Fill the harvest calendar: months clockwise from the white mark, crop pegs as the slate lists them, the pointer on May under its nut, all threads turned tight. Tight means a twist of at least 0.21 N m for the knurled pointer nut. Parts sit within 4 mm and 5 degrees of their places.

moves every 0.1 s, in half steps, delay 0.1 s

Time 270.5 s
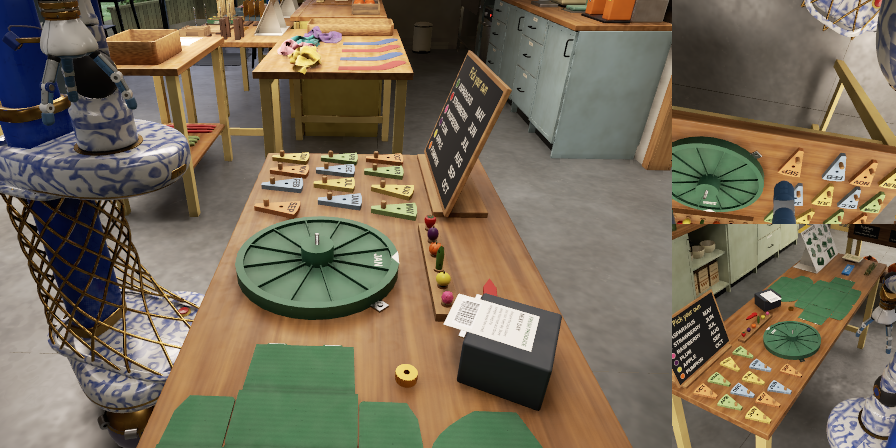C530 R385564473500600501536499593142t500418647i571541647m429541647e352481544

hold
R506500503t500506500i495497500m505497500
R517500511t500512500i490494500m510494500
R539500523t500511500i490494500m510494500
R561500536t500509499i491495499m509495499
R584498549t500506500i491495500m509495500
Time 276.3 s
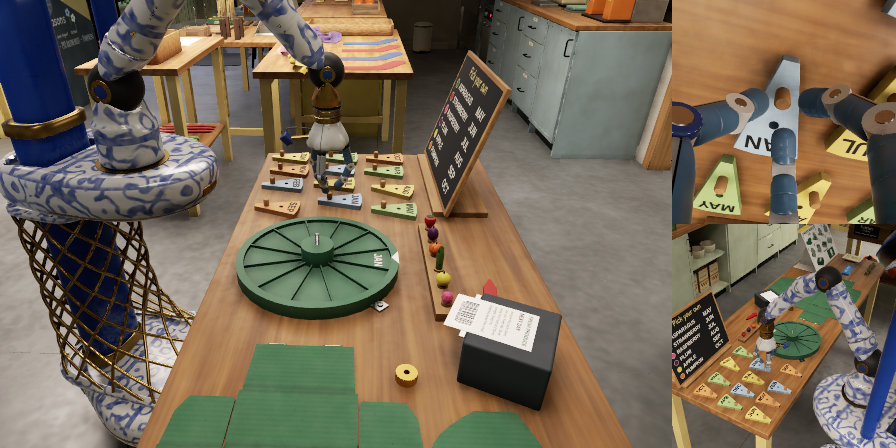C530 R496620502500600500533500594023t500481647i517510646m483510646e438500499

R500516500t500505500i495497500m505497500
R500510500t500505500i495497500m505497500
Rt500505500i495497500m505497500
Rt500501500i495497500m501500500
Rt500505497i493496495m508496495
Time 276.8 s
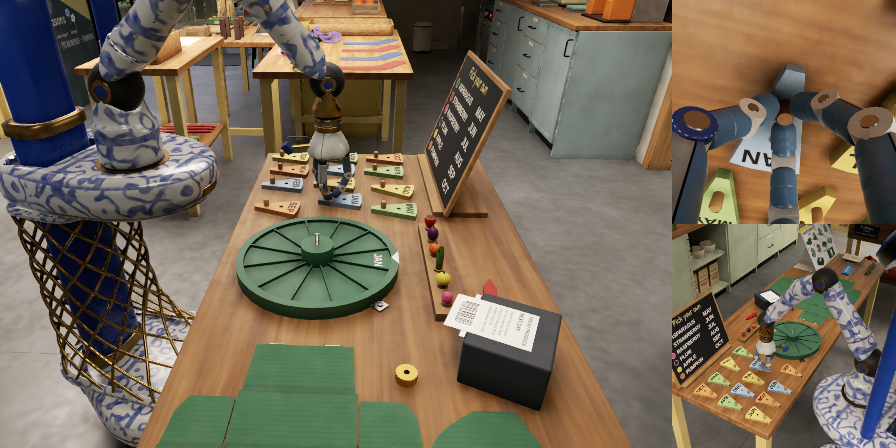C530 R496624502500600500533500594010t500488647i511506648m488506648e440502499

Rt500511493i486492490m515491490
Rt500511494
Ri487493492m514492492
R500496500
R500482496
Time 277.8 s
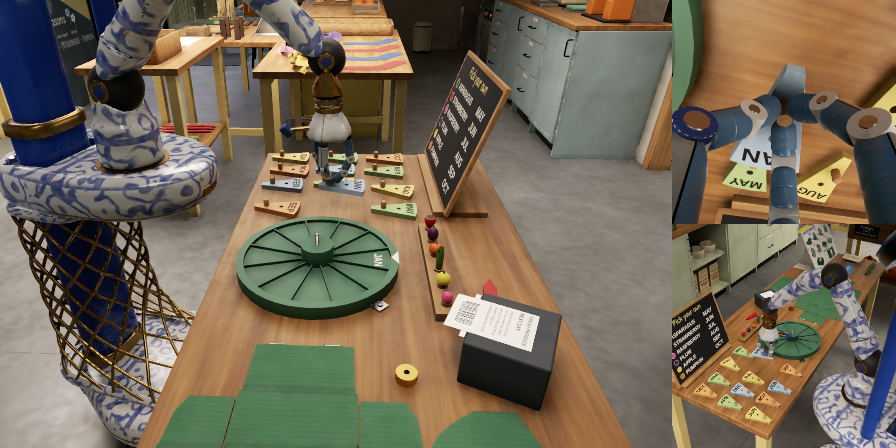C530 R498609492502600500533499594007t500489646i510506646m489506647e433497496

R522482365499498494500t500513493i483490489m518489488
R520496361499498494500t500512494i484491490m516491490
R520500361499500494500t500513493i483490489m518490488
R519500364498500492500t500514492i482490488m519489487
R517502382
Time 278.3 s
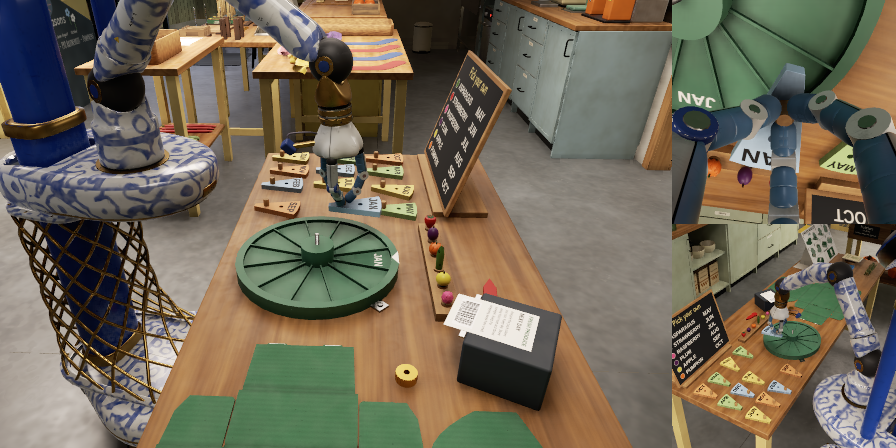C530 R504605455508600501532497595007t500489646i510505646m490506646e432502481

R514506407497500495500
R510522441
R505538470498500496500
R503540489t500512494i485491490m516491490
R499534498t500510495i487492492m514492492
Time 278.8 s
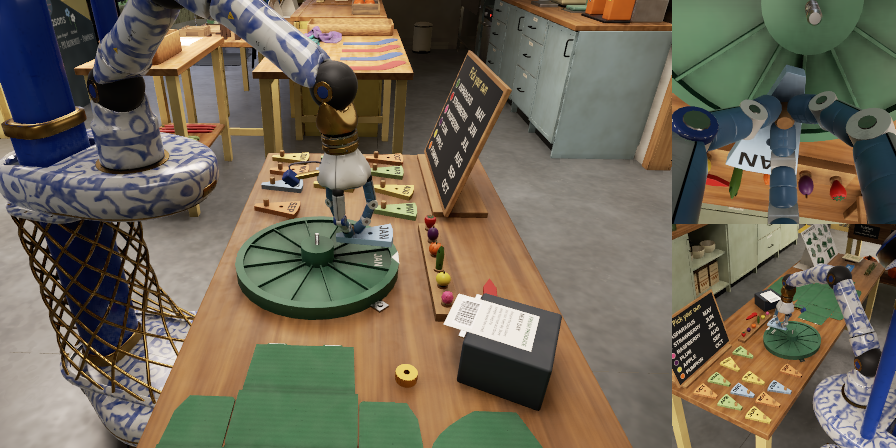C530 R507611437511599500531497595006t500489646i510506646m490505646e435511470

R501518502i488492492m514493492
R501506502t500510495
Ri488492493
hold
hold
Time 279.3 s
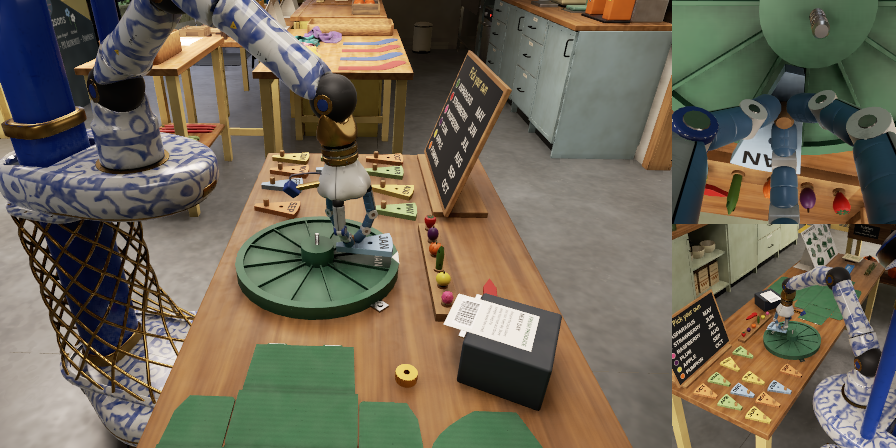C530 R507614437511599500531497595007t500489646i510505646m490506646e436513469

hold
Ri486494492m513491492
R500502500
R501516502502502499500
R501526502503506501500
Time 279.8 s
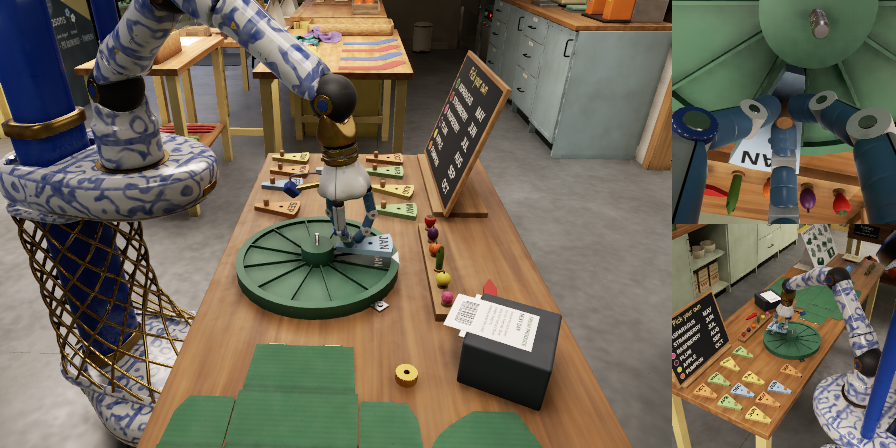C530 R507615437511599500532497595007t500489646i510506646m489505646e436513469

R500522500
R500514500
R498506501
R496502500
R494500501501500502500i488492493
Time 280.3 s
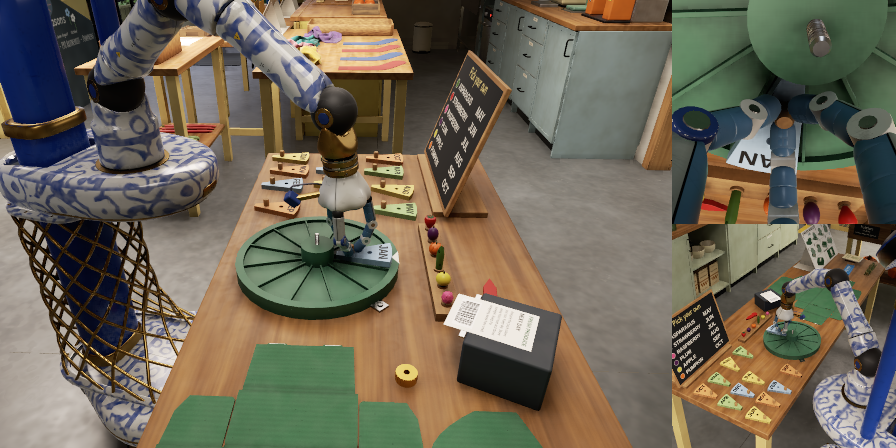C530 R507619437511599500534496594007t500489646i510506646m489505646e437515468

R494502501500500504500
R500504500500500509500
R503504501499500512500
hold
R500502500
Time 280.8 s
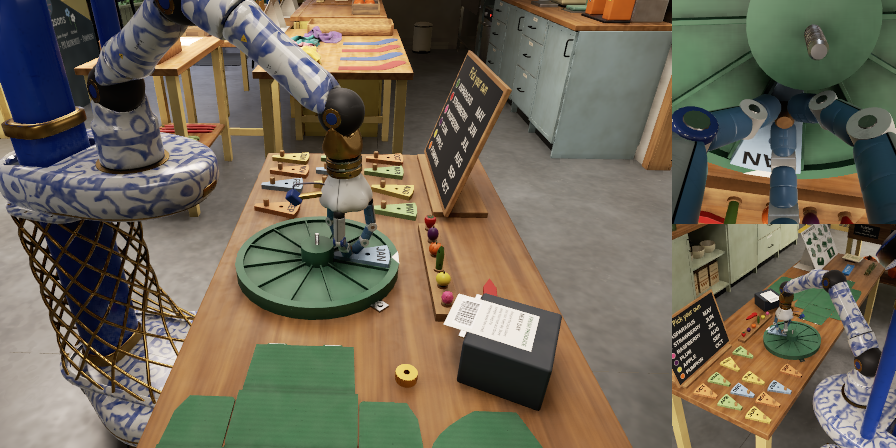C530 R506620437504600500534498594007t500489646i510506646m490505646e439517468

Rt500511495i487492492
Rt500510495m513492492
R500500500t500508496i490494494m510494494
Rt500502499i497498499m503498499
R500498500t500499500i501500500m499500500
Rt500499500i501501500m499501500
R500494500t500499500i502501500m499501500
R500480500t500498500i502501500m498501500
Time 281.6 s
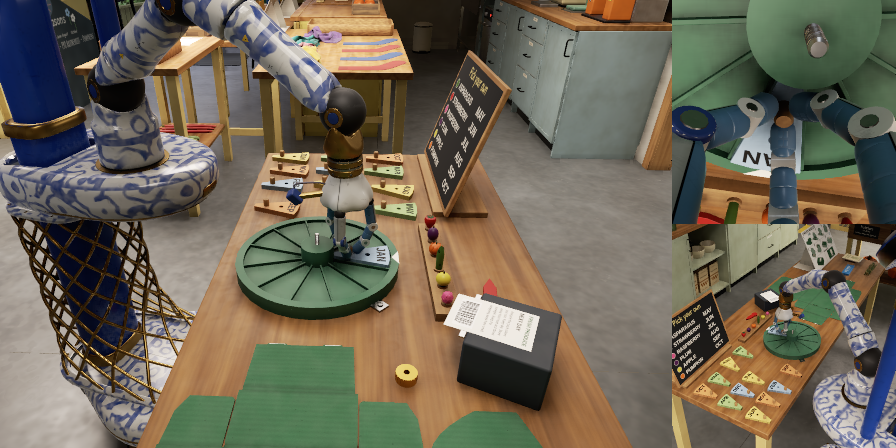C530 R506620437504600500534498594010t500487647i512506647m488506647e440517469

R499466503t500498499
R492458515t500495500i505503500m495503500
R483460532501498502500t500495500
R468474560501496502500
R457490586501494502500
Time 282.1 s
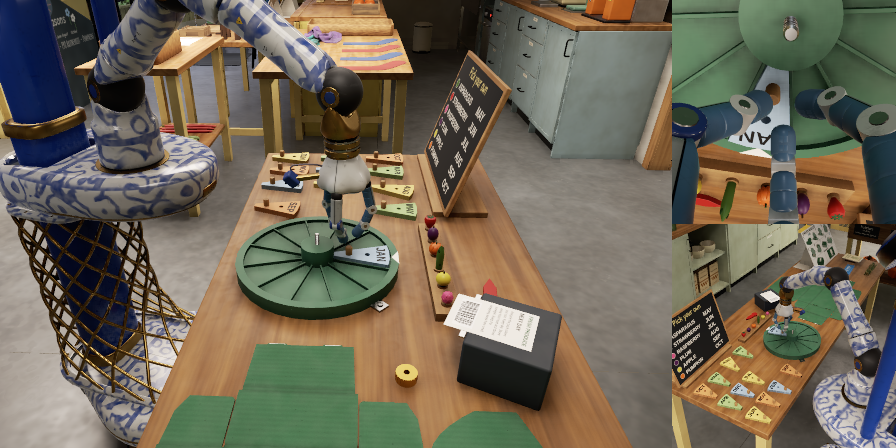C530 R504612441504600500534498594020t500482647i516509647m484509647e437512472

R446498607501494502500
R438500618501494502500
R436500624501494502500
R434498625500494504500
R436500624500494504500
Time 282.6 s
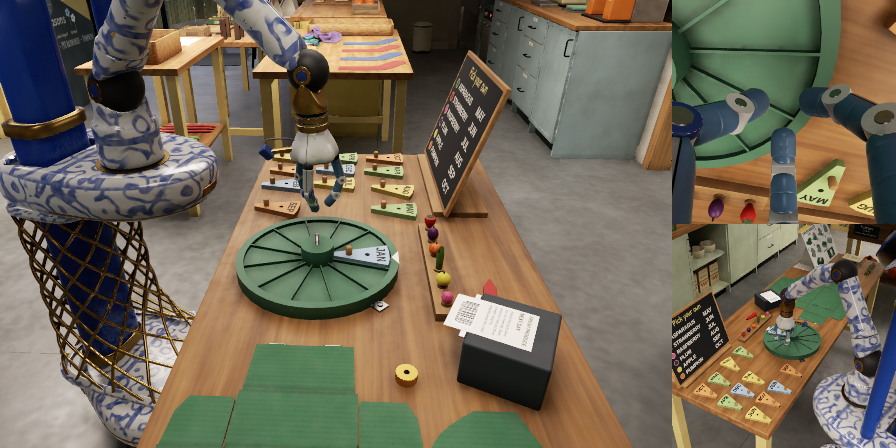C530 R490611469504600500529499596024t500480646i517510647m482510647e427496486

R437500626502492504500
R437500626502492504500
R436500624502494504500
R437500621502494504500
R442502614502494504500
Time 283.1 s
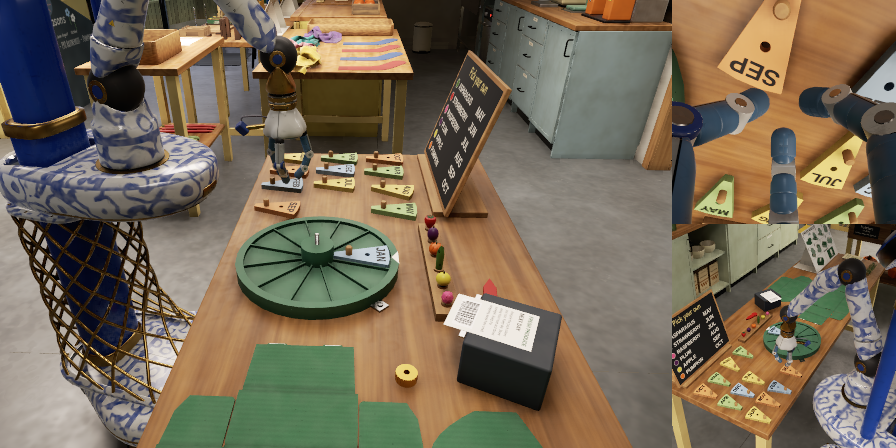C530 R472611502502600499523500597024t500480646i517510647m482510647e417487501

R453510592
R468520564503496501500
R483528536
R493528517
R498516505
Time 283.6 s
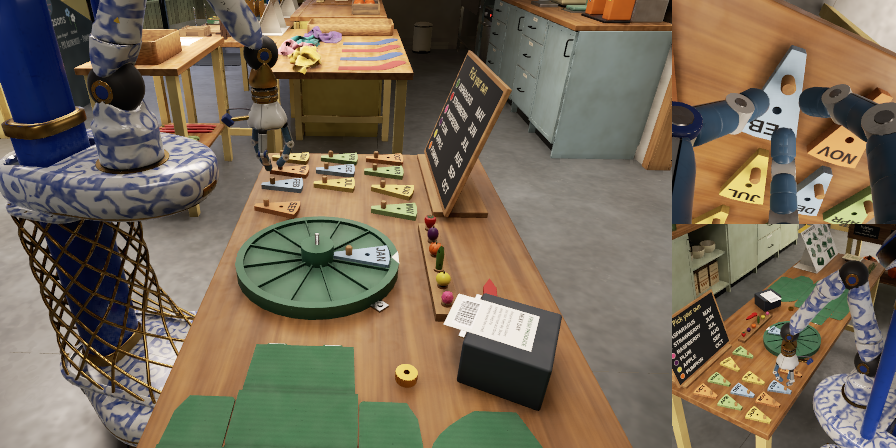C530 R461614523501600499519500598024t500480646i518510647m482510647e415486509

R498504501501500502500
hold
hold
hold
R502502499
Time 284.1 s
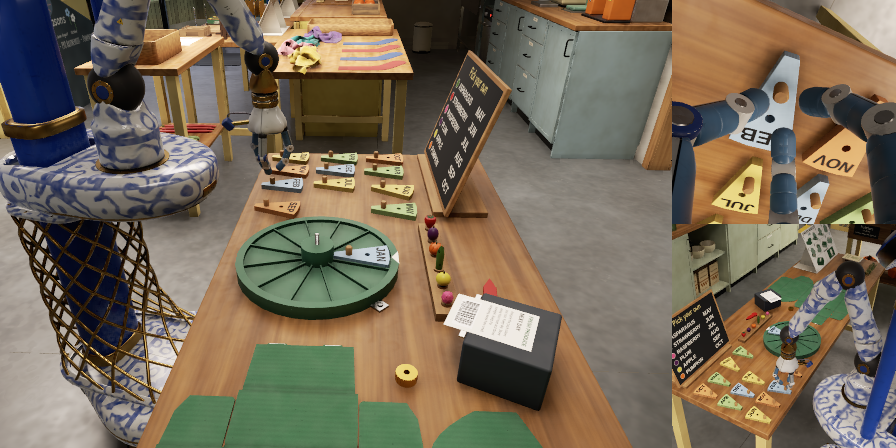C530 R461617524500600500519500598024t500480646i518510647m482510647e417487509

R501514497
R501524497t500503500i497499500m504498499
R501528497t500505500i495498500m506497499
R499524498t500505500
R500516500t500505500i495497500m504498500
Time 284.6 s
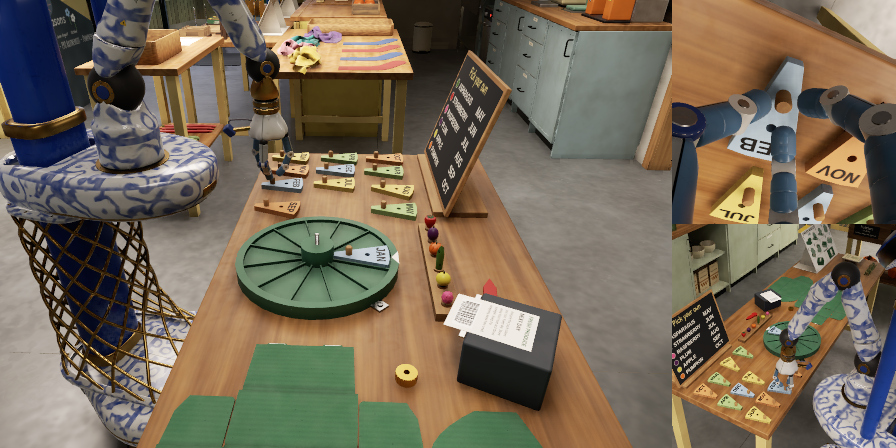C530 R461621523500600500519500598018t500483647i515509647m485508647e421489509

R500510500500502500500t500505500i495497500m504498500
Rt500505500i495497500m504498500
Rt500501499i498499499m501499499
Rt500506496i491495494m508495495
Rt500511493i484491489m515491490
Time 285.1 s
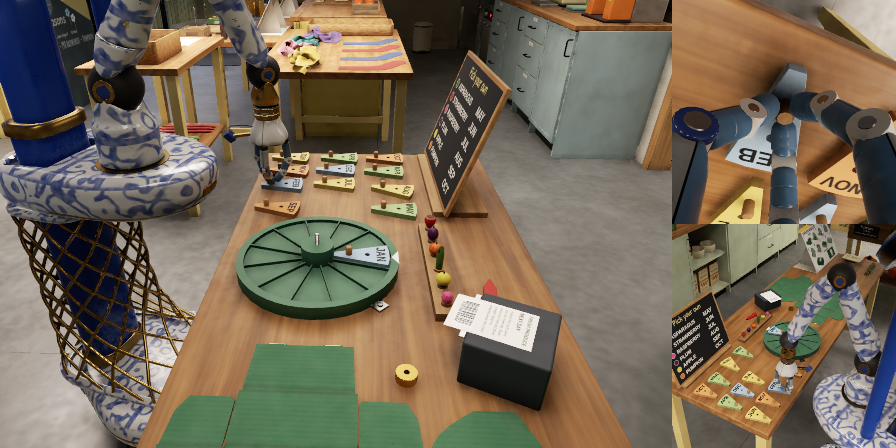C530 R461623523500600500520500598010t500488647i511507647m488506647e424490509

Rt500515492i481489487m519490488
Ri482489488
R500496500t500513493
R503482496499502498500
R505462488
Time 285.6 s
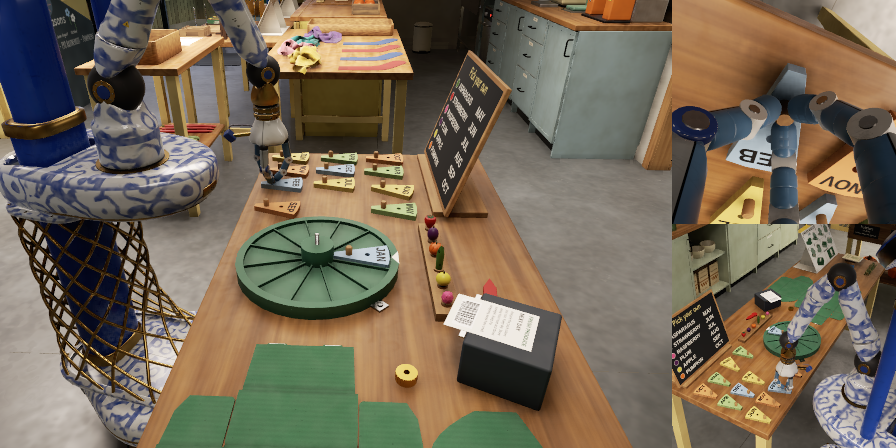C530 R461623523500600500520500598007t500489646i510506646m490506646e423490509

R515434468500506500500
R528414440499510498500
R541412411499516498500
R550422388498520496500
R557450375498522496500
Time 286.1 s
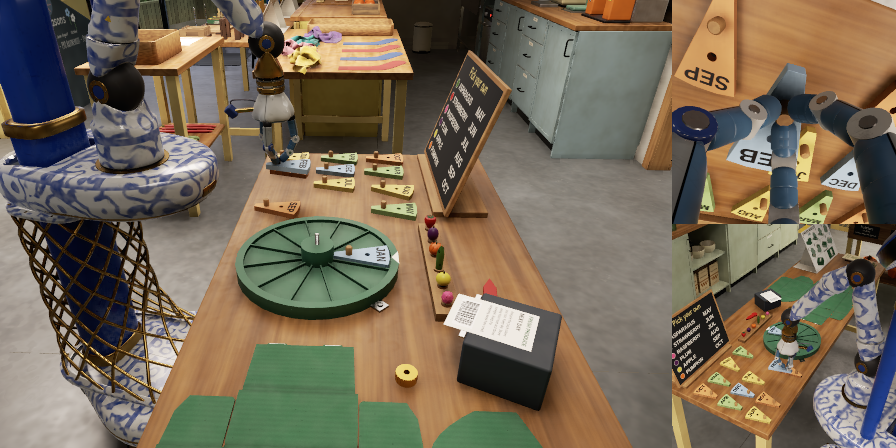C530 R468604508502600500529500596007t500489646i510506646m490506646e410484506

R559476372498522496500
R560494369496524497500
R560500369495524496500
R558500370497524495500
R558500370497522495500
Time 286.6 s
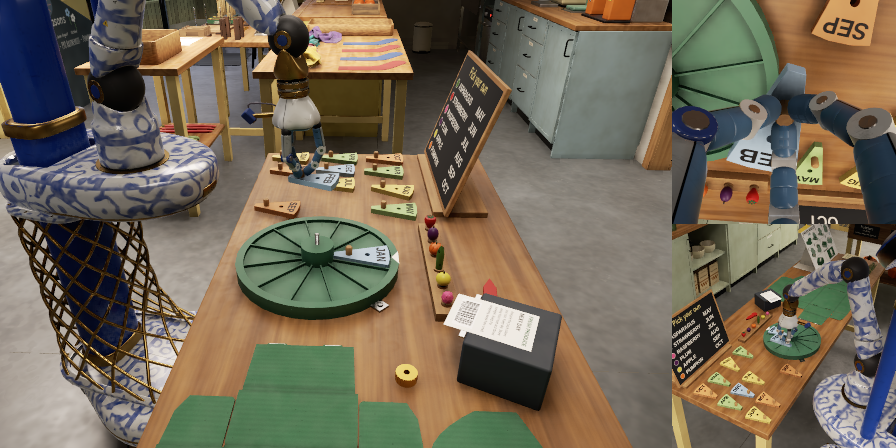C530 R484599474505600498549500587007t500489646i510506646m490506646e416488495

R558502370497522495500
R559502372497524495500
R556502378497522495500
R552504387496520493500
R540518412497516495500
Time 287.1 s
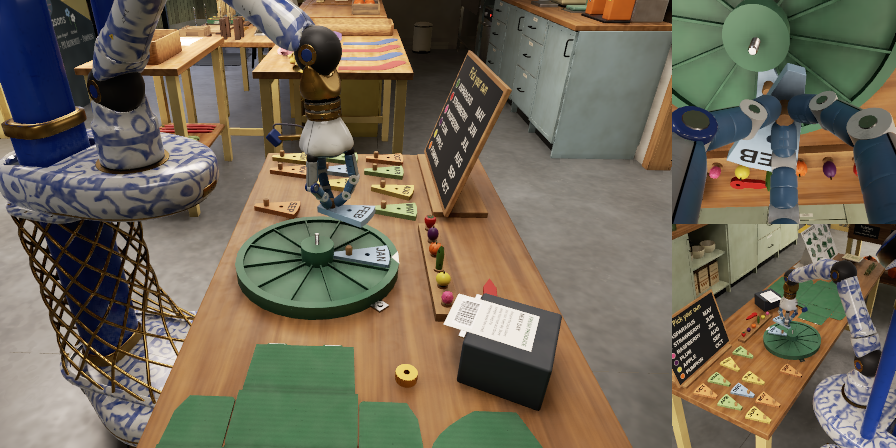C530 R500599441507600496565498576007t500489646i510506646m490506646e429500480

R528534440498512496500e534544473
R516556469
R507570487
R503560496
R500540500
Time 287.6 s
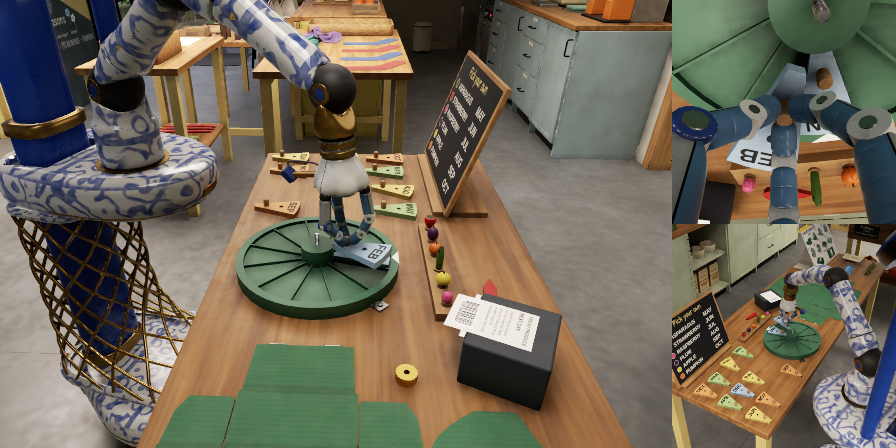C530 R505611430509600495571497571007t500489646i510506646m490506646e437512472

R498520501
R498506501499500498500
R500500500
hold
hold
hold
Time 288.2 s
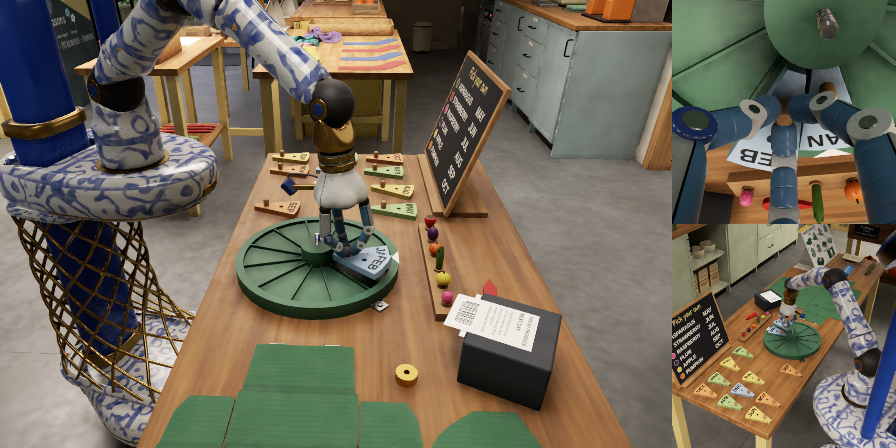C530 R505615430510599495571497571007t500489646i510506646m490506646e438514471

R500508500501502502500
R499518498502504504500
R501518497
R500512500502502499500i482490488m518489488
R496506502500502500500
R495502503
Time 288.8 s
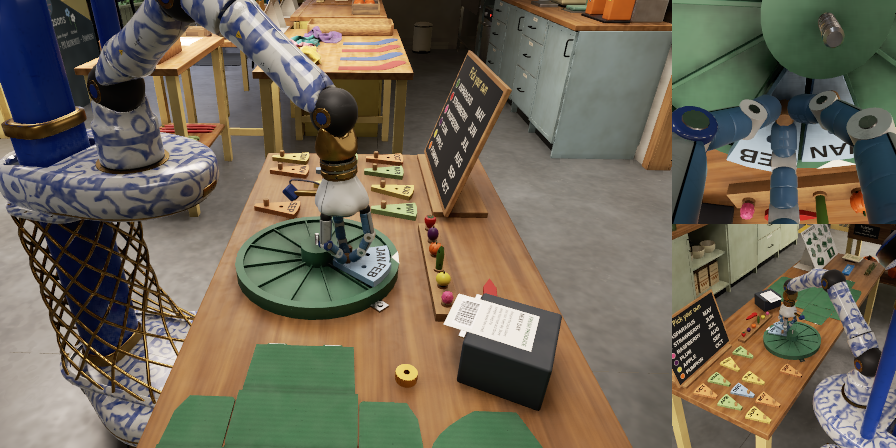C530 R505619429508600496572497569007t500489646i510506646m490506646e440516470

R496500505501500502500
R495502503504500503500
R500504500505500506500
R504504498506500511500
R504504498
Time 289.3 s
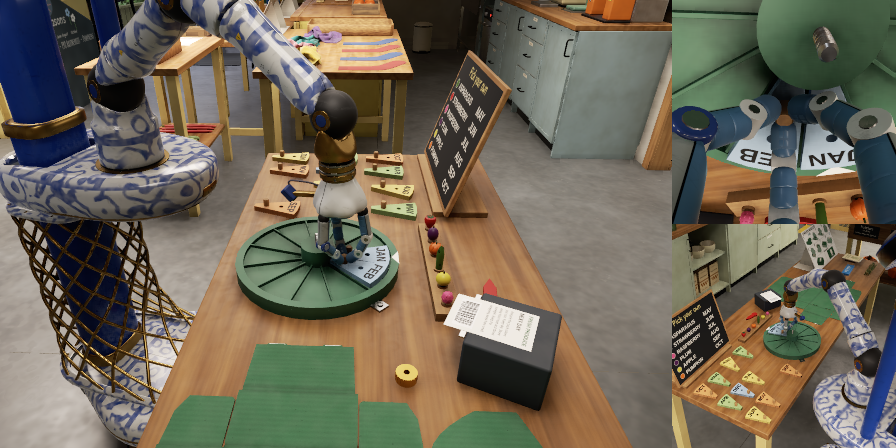C530 R504619430505600498573498569007t500489646i510506646m490506646e440517469

hold
hold
R500500500t500510495i486492492m514492492
Rt500503499i495497498m505497498
R500498500t500499500i501500500m499500500
R500496500t500499500i501501500m499501500
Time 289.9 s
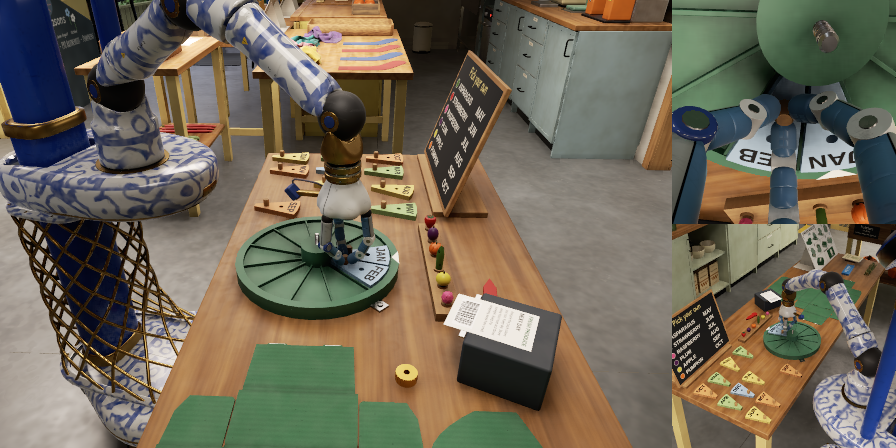C530 R504619430502600499573499569008t500488646i510506647m489506646e442519469

R500486500t500499499i501501499m499501499
R500472500t500498499i501501499m499501499
R501470511500498500500t500497500i502501500m498501500
R504478525500496500500t500498500i502501500m498501500
R510490549500494500500t500498500i502501500
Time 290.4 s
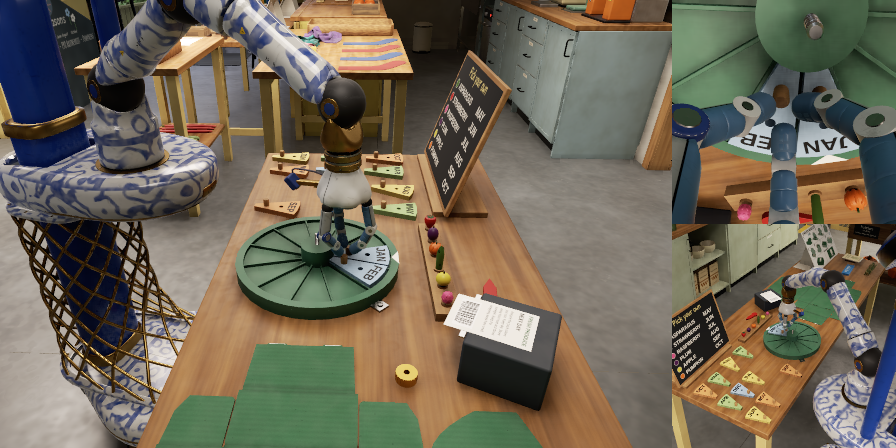C530 R504614432502600499572499570014t500485646i513508646m487507646e441517470

R515496576501490502500t500499500i502501500
R520498603501486502500t500499501m499501501
R523498621500484500500t500499501
R524500627500482500500
R524500627501482502500
